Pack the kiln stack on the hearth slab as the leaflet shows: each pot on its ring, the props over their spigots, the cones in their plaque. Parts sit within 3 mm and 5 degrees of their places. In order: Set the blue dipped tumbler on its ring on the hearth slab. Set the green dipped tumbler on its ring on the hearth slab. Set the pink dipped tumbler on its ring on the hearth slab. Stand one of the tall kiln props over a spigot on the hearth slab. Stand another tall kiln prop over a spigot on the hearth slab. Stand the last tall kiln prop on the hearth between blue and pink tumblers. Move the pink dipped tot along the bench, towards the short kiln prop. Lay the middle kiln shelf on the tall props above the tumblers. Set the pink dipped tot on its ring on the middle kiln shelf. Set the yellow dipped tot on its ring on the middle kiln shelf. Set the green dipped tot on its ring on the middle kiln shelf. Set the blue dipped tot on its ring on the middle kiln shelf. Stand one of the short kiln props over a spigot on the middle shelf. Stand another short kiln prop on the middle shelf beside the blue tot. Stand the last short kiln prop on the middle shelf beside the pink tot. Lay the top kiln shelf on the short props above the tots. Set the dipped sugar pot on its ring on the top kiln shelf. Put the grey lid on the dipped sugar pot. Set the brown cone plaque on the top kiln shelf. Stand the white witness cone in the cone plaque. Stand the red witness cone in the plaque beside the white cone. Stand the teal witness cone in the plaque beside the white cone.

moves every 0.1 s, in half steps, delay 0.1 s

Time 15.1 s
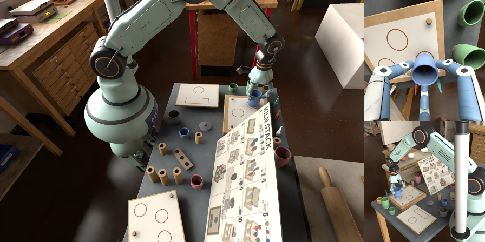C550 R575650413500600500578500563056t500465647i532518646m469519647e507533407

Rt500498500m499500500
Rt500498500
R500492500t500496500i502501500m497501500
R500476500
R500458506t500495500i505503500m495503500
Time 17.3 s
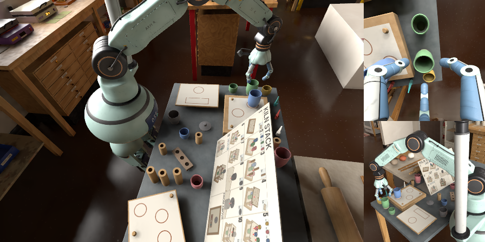C550 R580647442500600500578500563071t500456647i538522646m462522647e509540421

R501544499499500499500
R500540500t500505500i496498500m504497500
R497530500
R499520499t500505500i496498500m504497500
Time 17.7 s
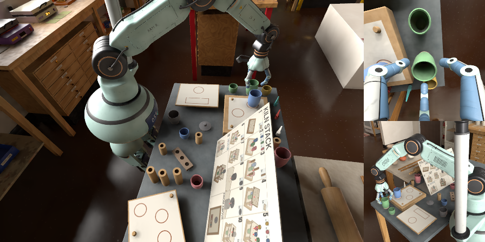C550 R580656441500600500578500563065t500460647i536521646m464520647e511544422

R500510500t500505500i496497500m504498500
Rt500505500i496497500m504498500
Rt500505500i496498500m504498500
R500500500t500505500i496498500m504498500
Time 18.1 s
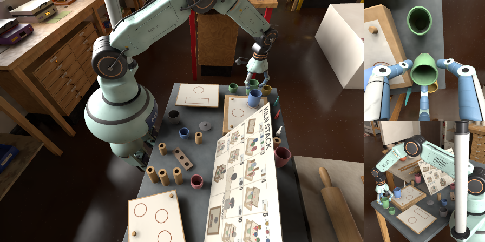C550 R580657441500600500578500563055t500466647i531518646m469518647e512545422

Rt500505500i496498500m504498500
Rt500500499i496498500m501500500
Rt500503499i497498499m503498499
Rt500508497i492495497m509495497
R500498500t500513496i488493495m514492495
R500480500i487492495m515491495
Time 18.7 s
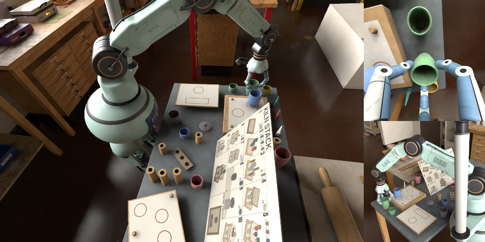C550 R580657441500600500578500563049t500468646i528517646m471517646e512545422

R496460499
R483442495
R466436487
R440446473
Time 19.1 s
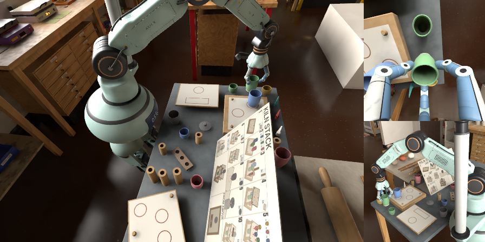C550 R576646440501600500578500563049t500468646i528516646m471517646e507535420

R420464457
R414478440
R422484429
R440490415
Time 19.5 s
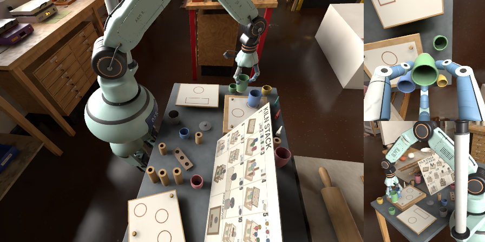C550 R559641428501600500578499563049t500468646i528516646m471517646e496520414

R458496405
R479506406
R493514411
R502520431
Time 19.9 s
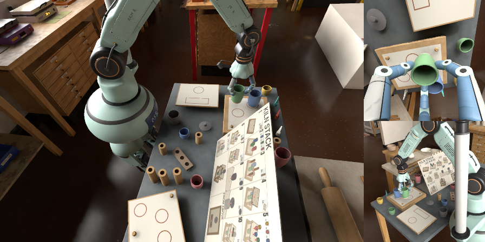C550 R554642408501600500578499563049t500468646i528516646m471517646e493516404

R507524452
R506522476
R503516491
R500508497
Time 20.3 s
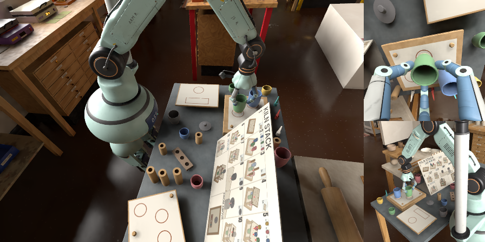C550 R555646401500600500578500563049t500468646i528516646m471517646e496519401

R500504500
hold
hold
Rm513491495
hold
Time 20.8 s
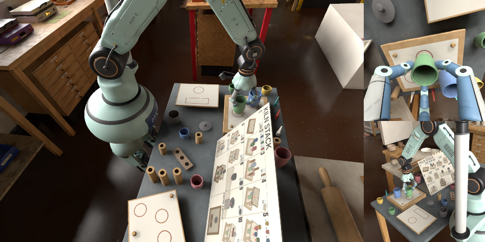C550 R555647401500600500578500563049t500468646i528516646m471516646e496520401

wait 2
R499502499
R499506499
R500508500
R501510499
R501510499
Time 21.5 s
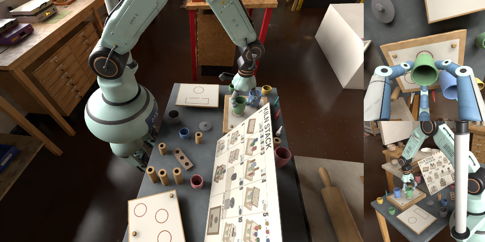C550 R555648401500600500578500563049t500468646i528516646m471516646e497521401

R500512500
R499510501
hold
R500498500
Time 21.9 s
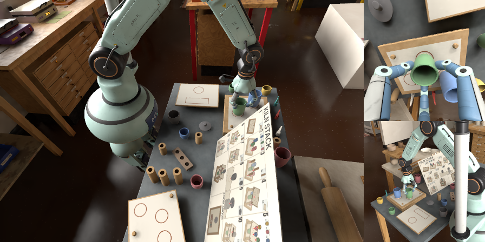C550 R555650401500600499578500563049t500468646i528516646m471516646e498522401

hold
R500500500
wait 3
Rt500506499i493496498m507495498
Rt500501500i499500500m501499500
Rt500498500i502501500m498501500
Rt500496500i503502500m497502500
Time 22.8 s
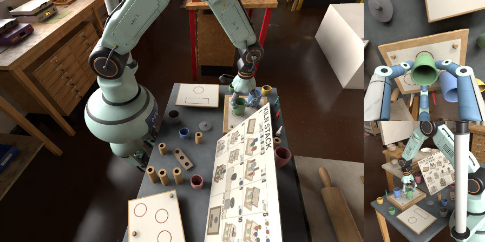C550 R555650401500600499578500563052t500467647i529517646m470517647e498521401

Ri503502500m497502500
hold
Rt500498500
Rt500498500
R500492500t500496500i503502500m497502500
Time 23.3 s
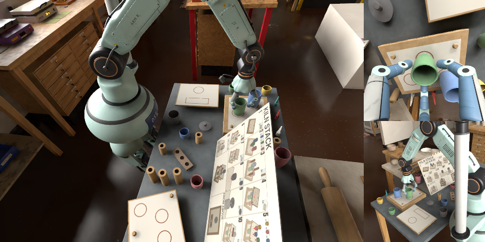C550 R555650401500600500578500563059t500462647i532519646m467519646e498521401

R500476500
R507456496t500495500i505503500m495503500
R517438488500504500500t500496500
R530432477500510500500
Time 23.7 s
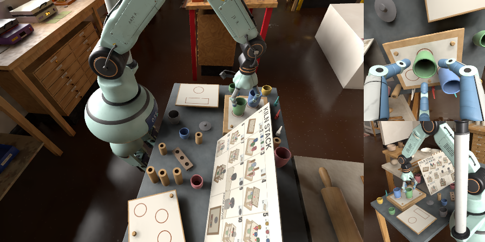C550 R556641400500600500578500562069t500457647i536521646m463521646e494518400

R547434462501516501500
R558440448500518503500
R559442440499520501500
R558442436500522500500
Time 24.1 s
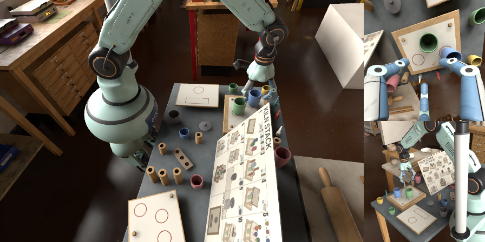C550 R568627389499600500586501551071t500456647i537522646m462522646e495518396

R553440435500524500500
R545440432499524499500
R541438428499522499500
R533442424500524500500
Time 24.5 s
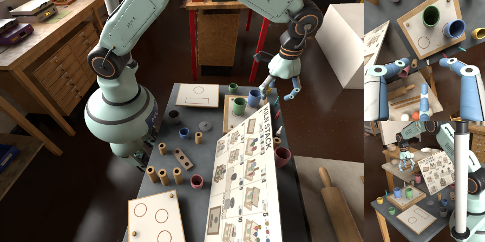C550 R578613374500600500594500535071t500456647i537522646m462522646e498522389

R529452420500524500500
R525470413500526500500
R516498405499528499500
R506524404499526499500
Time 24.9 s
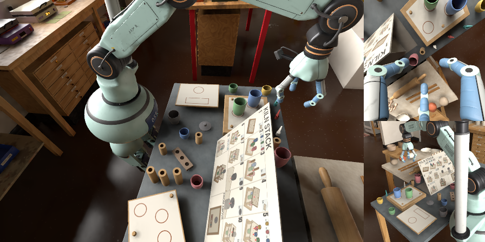C550 R583607356499600500599501516071t500456647i537522646m462522646e502530380

R499536405500526500500
R495550418500522500500
R494574442499514499500
R494590469497508500500
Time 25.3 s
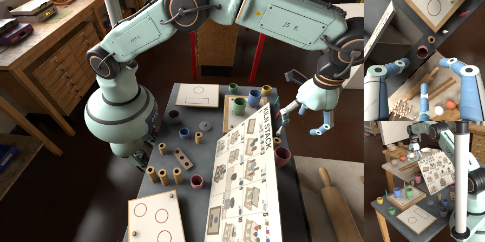C550 R583618338500600501600500500071t500456647i537522646m462522646e504539371

R495598490
R499596499
R500584500
R500566500
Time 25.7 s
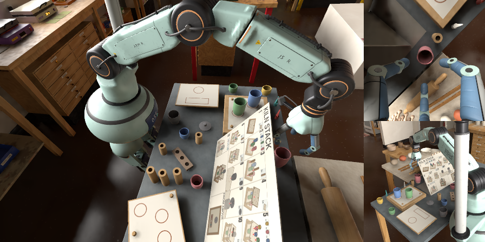C550 R582638337499600500600501499071t500456647i537522646m462522646e508547369

R499550501
R500532500
R500518500
R500508500
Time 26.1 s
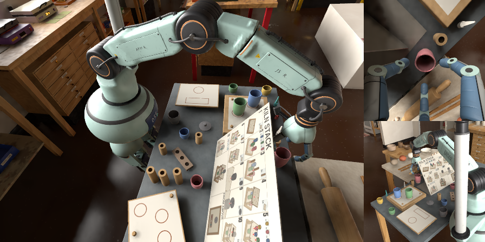C550 R582647337499600500600501499071t500456647i537522646m462522646e509550369

hold
hold
hold
R500516503501500499500
R502532504
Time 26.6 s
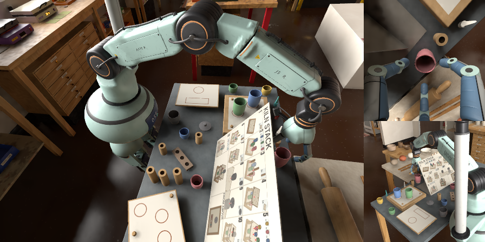C550 R582647337499600500600501499071t500456647i537522646m462522646e509551368

R500540503
R500538503t500505500i496497500m504498500
R500528503
R501518501t500505500m504498500
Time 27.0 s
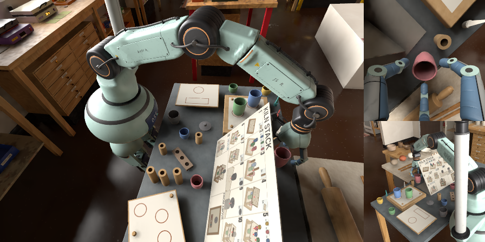C550 R582655338500600500600500499067t500459647i536521646m463521646e511555368

R500508500t500505500i496498500m504498500
Rt500505500i496498500m504498500
R500500500t500505500m504497500
Rt500505500i496498500m504497500
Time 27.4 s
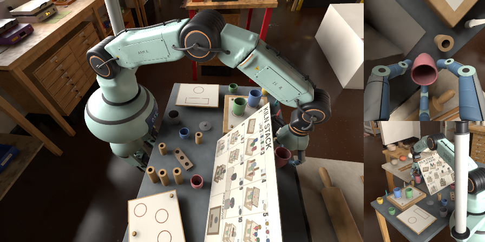C550 R582657338500600500600500499056t500465647i531518646m468519647e511556368

R500502500500502500500t500502500i496498500m504497500
Rt500499500m501500500
Rt500503499m503498499
R500500500t500509498i493496498m508495498
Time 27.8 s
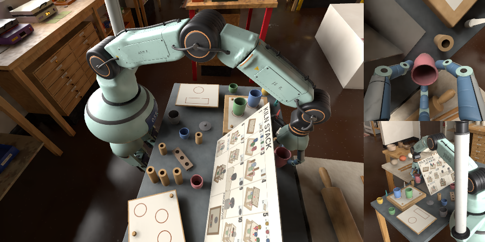C550 R582657338500600500600500498052t500467647i529517646m470517647e511556368

R500498500t500513496i488493496m514492495
R500480500i487492495m514491495
R500458500i487492495
R500434500
R500420500
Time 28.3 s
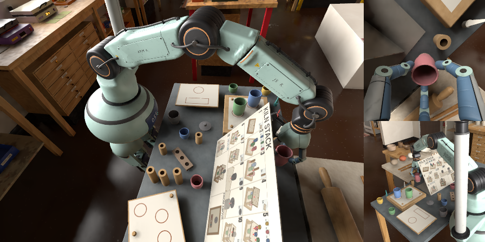C550 R582651338500600500600500498049t500468646i528517646m471517646e509551369

R500406500
R501396501
R503392506
R508398518
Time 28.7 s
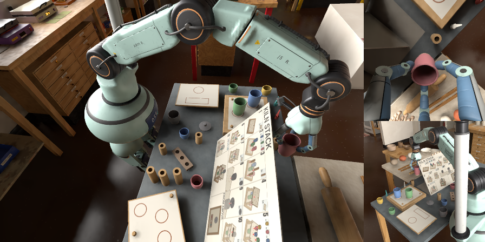C550 R582630338500600500600500498049t500468646i528517646m471517646e505541371

R518422548
R525452576
R521490594
R510522600
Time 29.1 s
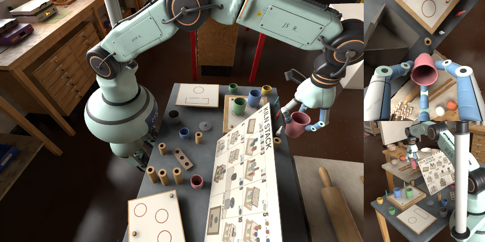C550 R586615350500600500600500498049t500468646i528517646m471517646e505536378

R494546594
R478560584
R465566572
R455570565
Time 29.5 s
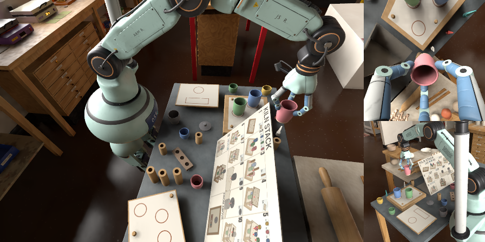C550 R584626370500600500600500498049t500468646i528517646m471517646e504532387

R448566555
R446560542
R456548529
R467538521
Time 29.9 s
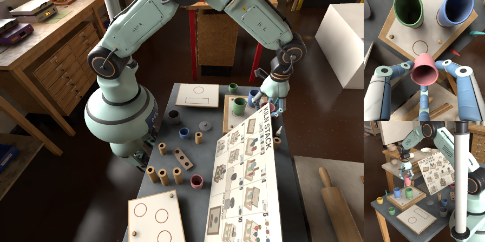C550 R573641381500600500600500498049t500468646i528517646m471517646e503528391

R482528510
R494520503
hold
R500504500
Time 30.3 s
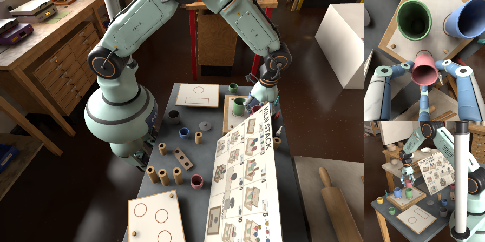C550 R569647383500600500600500498049t500468646i528517646m471517646e503529392

hold
hold
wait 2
R499502499
R497504497
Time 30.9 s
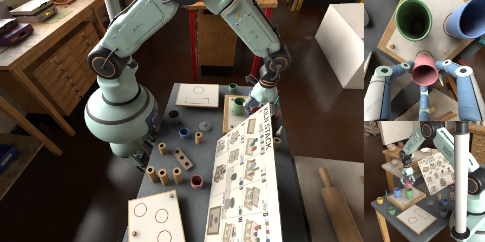C550 R569647383500600500600500498049t500468646i528517646m471517646e503529391

R499508499
R500510500i488491496m514492495
R500510500
R500510500
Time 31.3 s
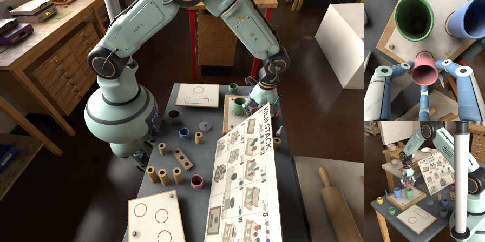C550 R569649383500600500600500498049t500468646i528516646m471517646e504530391

R500510500
R500506500
R500498500
hold
